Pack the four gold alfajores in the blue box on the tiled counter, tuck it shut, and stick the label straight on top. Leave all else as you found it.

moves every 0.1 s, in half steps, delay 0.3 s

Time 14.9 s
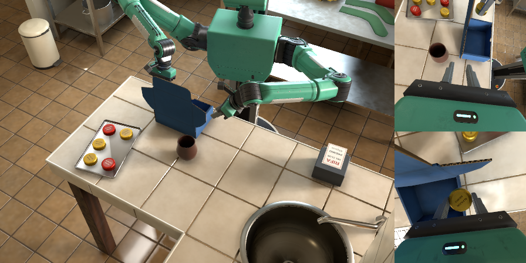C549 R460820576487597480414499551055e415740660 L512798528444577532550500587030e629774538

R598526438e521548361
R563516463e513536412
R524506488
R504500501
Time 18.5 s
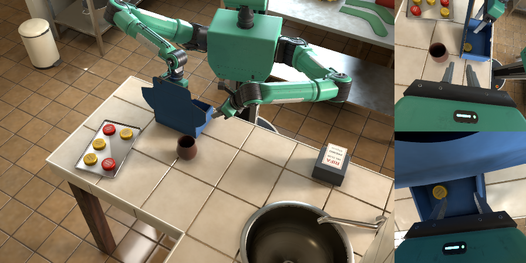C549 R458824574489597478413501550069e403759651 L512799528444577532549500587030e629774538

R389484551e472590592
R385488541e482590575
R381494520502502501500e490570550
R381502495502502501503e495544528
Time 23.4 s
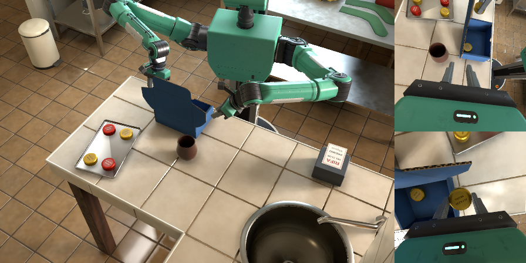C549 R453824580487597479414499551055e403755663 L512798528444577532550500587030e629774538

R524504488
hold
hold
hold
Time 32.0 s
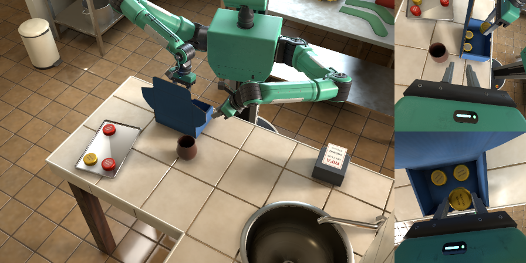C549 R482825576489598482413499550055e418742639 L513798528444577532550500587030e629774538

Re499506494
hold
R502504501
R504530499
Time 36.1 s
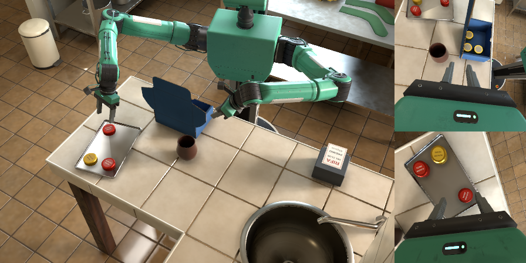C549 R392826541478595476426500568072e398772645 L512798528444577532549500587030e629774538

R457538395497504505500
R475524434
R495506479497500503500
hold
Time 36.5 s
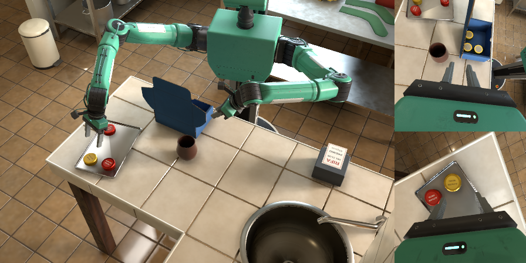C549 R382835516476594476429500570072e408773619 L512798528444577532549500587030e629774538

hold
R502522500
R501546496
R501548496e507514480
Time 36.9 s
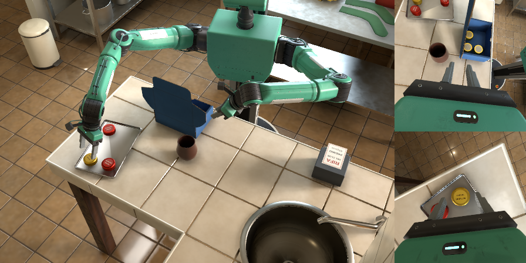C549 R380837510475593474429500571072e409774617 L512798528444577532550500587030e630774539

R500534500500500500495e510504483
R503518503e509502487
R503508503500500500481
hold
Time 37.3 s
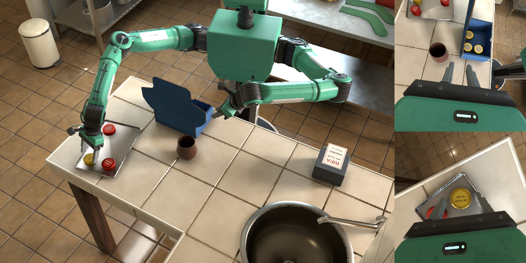C549 R379846509475593475429500571072e410776614 L512798527444577532549500587030e629774538

hold
hold
R503492503
R503462503500500500492
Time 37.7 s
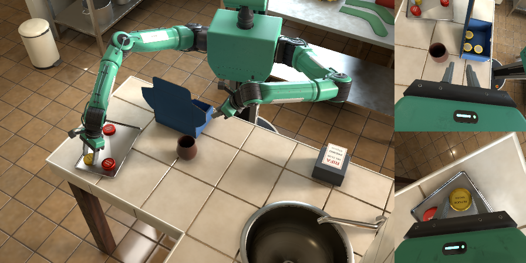C549 R379848509475593475429500571055e410776614 L512798528444577532549500587030e629774539

R505430511
R514424540
R524436572500496500504
R531454597
R535468613502496500500
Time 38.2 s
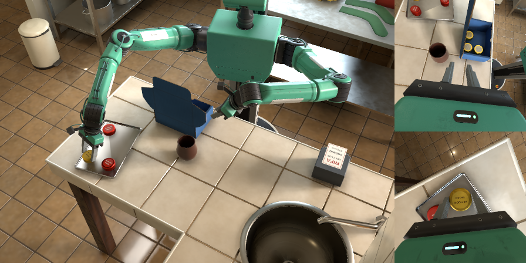C549 R380838511475593475429500571055e409770619 L512799527444577532550500587030e629774538

R535476615501494498500
R535476615503494497500
R538474616504494499500
R540474616502494500500
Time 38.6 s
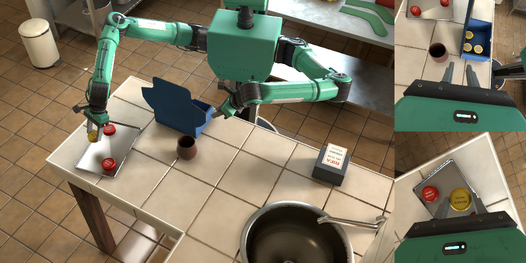C549 R386829533475593473427500568055e401764644 L512798528444577532550500587030e629774539

R545476612501494498500e478542600
R552478609503494497500e480556592
R565482601504494499500
R581486593504494499500
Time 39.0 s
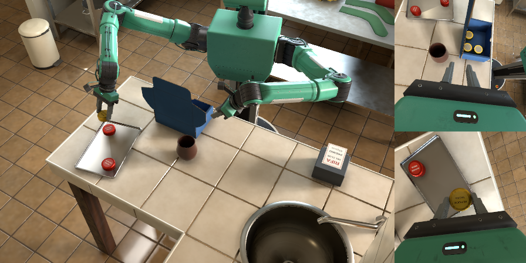C549 R394823558477593473424500565055e396771670 L512798528444577532550500587030e629774538

R596492579504492499500
R606496562504492499500
R614500543502492500500
R622506525501492498500e509454477
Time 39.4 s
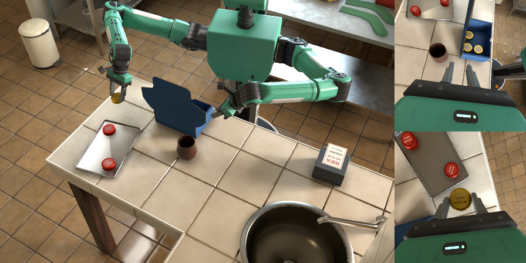C549 R409820579479594473421500561055e394782684 L512798528444577532550500587030e629774538

R624510510501492498500e517426454
R624512500501494498500e528404437
R625514489501494498500e537396418
R623518481501492498500e549398401
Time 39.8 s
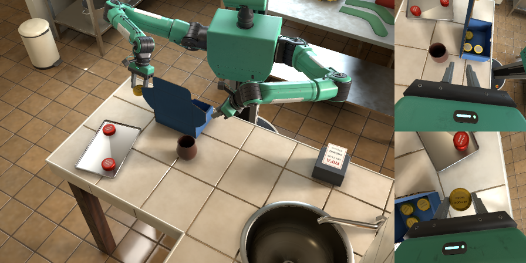C549 R434821588481594473417499556055e396773680 L512798528444577532549500587030e629774538

R621520474501492498500e561404390
R612518472501494498500e565420389
R572512482
R526504496
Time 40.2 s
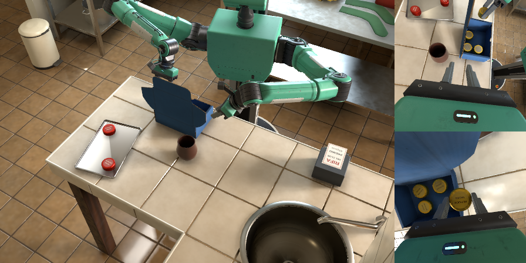C549 R464825584483595473414499552055e407750660 L512798528444577532550500587030e629774538

hold
R501498504
R502502501
R502528500
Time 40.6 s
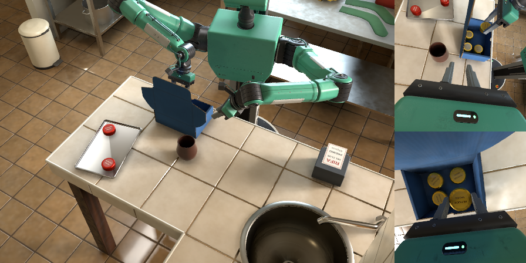C549 R473827581484595474414499551055e412744651 L513798527444577532550500587030e629774538

R500556500500498500500
R500570500
R500570502e497522453
R501554504
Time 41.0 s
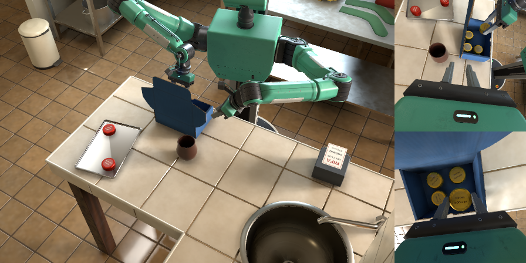C549 R473832581484595473414499550055e412745647 L513798528444577532549500587030e629774538

R500536502
R502518501
R503506503500500500511
hold
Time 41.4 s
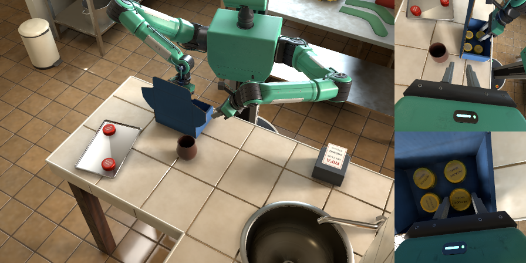C549 R472846581484595474413500550055e412749639 L512798528444577532549500587030e629774538

R500500502
hold
hold
hold
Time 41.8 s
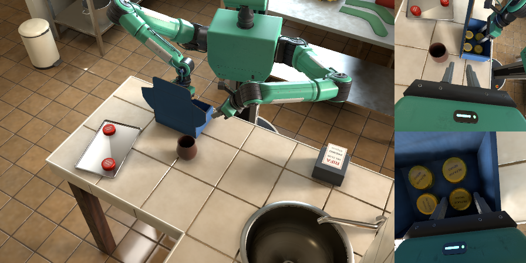C549 R473848581484595473413500550066e412749639 L512798528444577532549500587030e629774538

R510446516
R516396529498498500495e500470572
R499390529498482500500e473502596
R472406519500464500488
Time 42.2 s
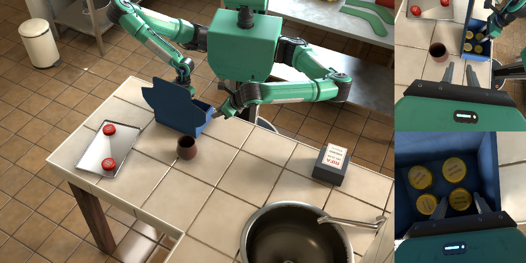C549 R473843582484595474413500550066e412747642 L512799527444577532549500587030e629774538

R451426508500450498500
R441440503498442499481
R436444500498440500500
R438444501498440500492
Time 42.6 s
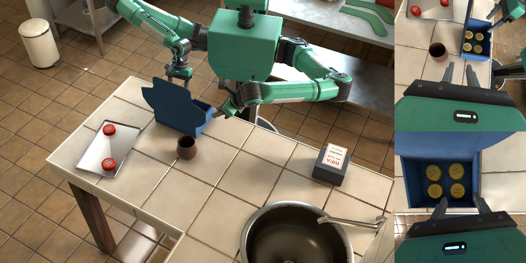C549 R468822586492595469404501527066e404754665 L513798528444577532549500587030e629774538

R442446500498440500500e475574539
R443448496498440500494e483556523
R444452491498440500500e492532508
R449454486496440501496
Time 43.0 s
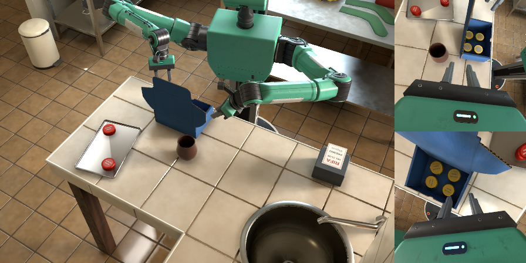C549 R452809586511594467403502475035e395774679 L512798528444577532549500587030e629774538

R453460479496440501500
R459468469499440502500
R466476455499440502500
R477486448496444501500
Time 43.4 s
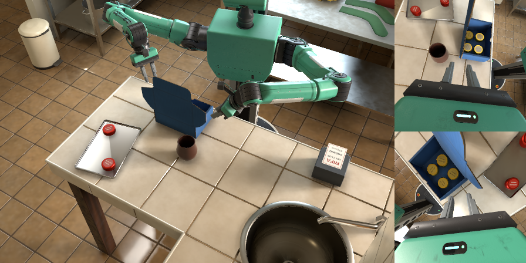C549 R442800583524593472421502438031e394778680 L512798528444577532549500587030e629774538

R489492466496466501500
R498496490498490500500
hold
hold
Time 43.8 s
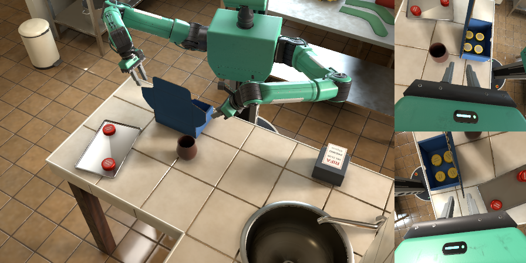C549 R436797573532593481450500413031e396772671 L512799527444577532549500587030e629774538

hold
hold
R504498499
hold
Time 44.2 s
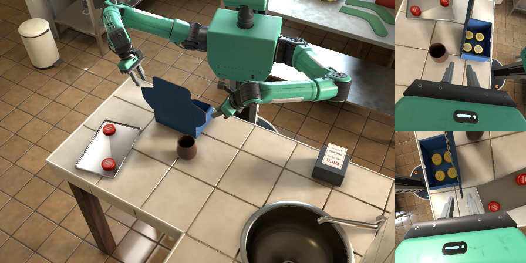C549 R436797573532593481450500413031e396772671 L512798528444577532549500587030e629774538

hold
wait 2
R502498500 L502498500 B499500500
R500498498 L499498496 B498501500
R497498497 L497498497 B496502500
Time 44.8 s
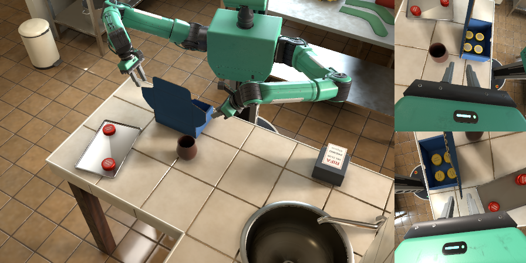C549 R436797573532593481450500414031e396771671 L512798528444577532549500587030e629774538

R497498495 L497498495 B495503500
R496496493 L494498493 B494503500
R493496489 L491498490 B493503500
R491498488e500500484 L489500488 B492504500
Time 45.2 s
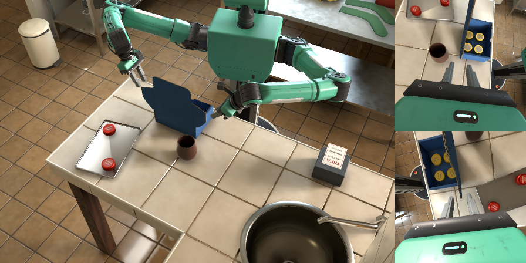C549 R436797573532593481450500414031e397771671 L512798528444577532550500587030e629774539

R489498488 L489498488 B492504500
R488498486 L490498486 B491505500
R486498485 L488498485 B489505500
R487498483 L488498485 B488506499
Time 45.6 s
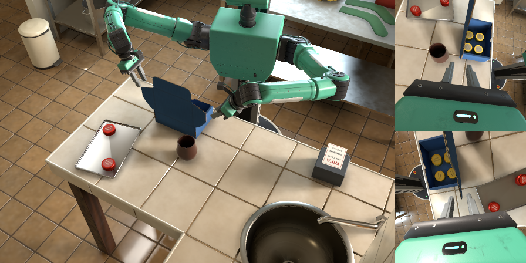C549 R436797573533593481450500414031e399771672 L512799528444577532550500587030e628775541

R485496483 L485496483 B488506499
R483498482 L483498482 B488506500
R482498480 L482498480 B487507500
R482498478 L481498480 B486507500
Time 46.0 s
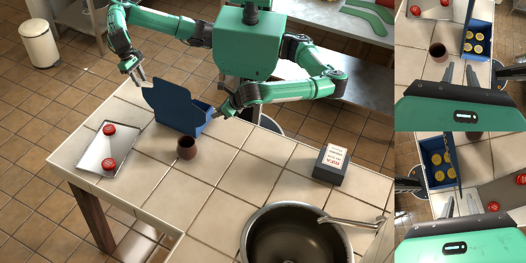C549 R436797573532593481450500414031e404769673 L512798528445577532550500587030e627775545

R482498480 L482498480 B486507500
R481496480 L482498480 B486507500
R480498478 L480498476 B485507499
R482498478 L480498476 B485507500
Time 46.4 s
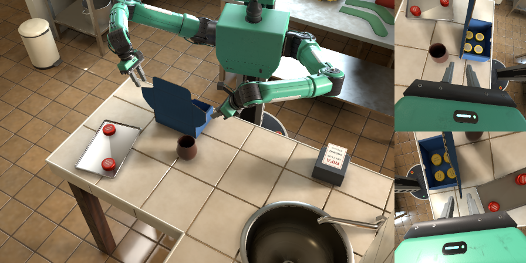C549 R436797573532593481450500414031e409768674 L512798528444577532550500587030e625776549

R480498480 L480498480 B486508500
R482496478 L482498480 B486508500
R481498476 L482498478 B485507500
R482498480 L482498478 B485507500
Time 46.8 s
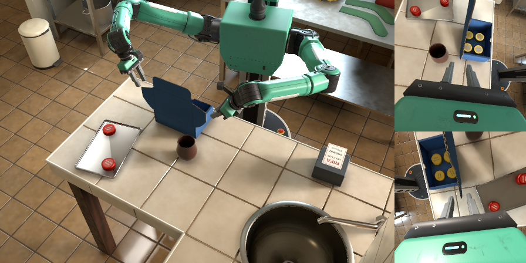C549 R435797573533593481450500414031e415766675 L512798528445577532550499587030e622776554

R481496482 L481498482 B486507499
R482496480 L483498482 B487507499
R484498479 L484500479 B487506500
R485498481 L485500481 B488506500
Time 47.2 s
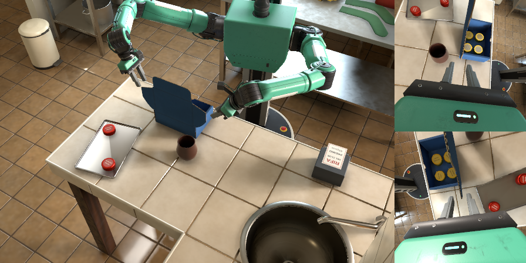C549 R436797573533593481450500414031e422765676 L512798528445577533550499587030e618777560

R486498485 L485498483 B489506500
R486496485 L486496485 B489506500
R488496485 L488498486 B490505500
R491498488 L491498488 B491504500
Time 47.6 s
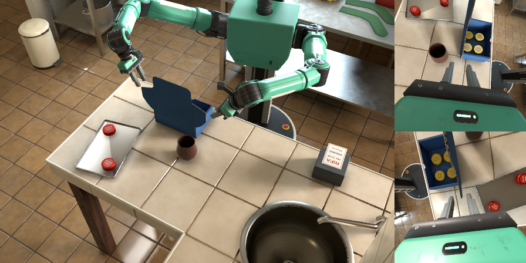C549 R436797573533593481449500414031e427764676 L512798527444577533550499587030e614778565

R491498490 L491498490 B492504500
R491498490 L492500492 B492504500
R494496491 L496498493 B494503500
R497496495 L497498495 B495502500
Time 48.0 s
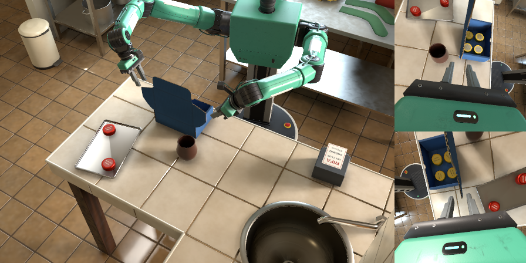C549 R436797573533593481449500414031e431764675 L512798527445577533550499587030e609778571

R497498495 L497498497 B496502500
R497500497 L498498499 B497502500
hold
hold
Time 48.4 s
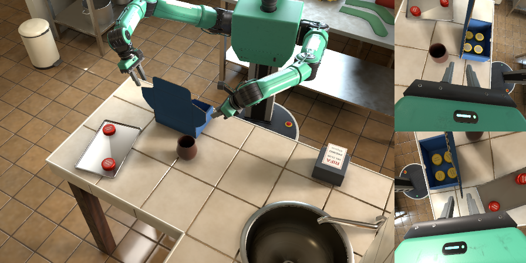C549 R436797573533593481449500414031e434763675 L512799527445577533550499587030e606778575

hold
L487522516
R504500501500500500496 L472546526500500500497
R513520493 L466556529
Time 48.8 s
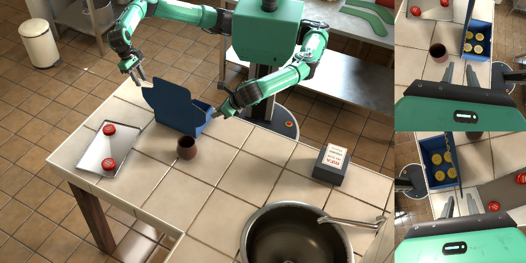C549 R436797573532593481449500414031e434763675 L512798527444577533550499587030e605778575

R521540486500498500492 L466554529498500500496
R520540489 L471548524
R516532492500500500496 L474542521500500502495
R513526495 L480530520
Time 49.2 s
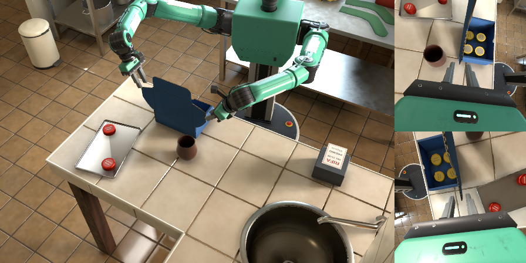C549 R438802571533593481450500413022e434765674 L504810533445577532550500587023e606784574

R512520497 L485522514
R508510500 L494510508
hold
L505498503
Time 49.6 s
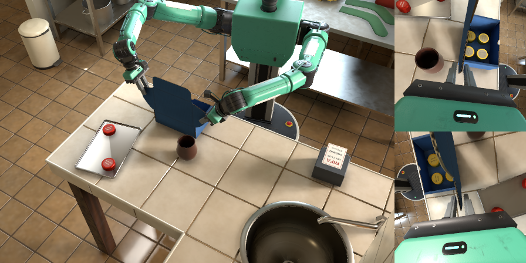C549 R441809569533593481450500413018e433767673 L498818536444576532550500587018e604788573

R503496503500500502482 L505498503500500500482
hold
R502498501500500500500
hold
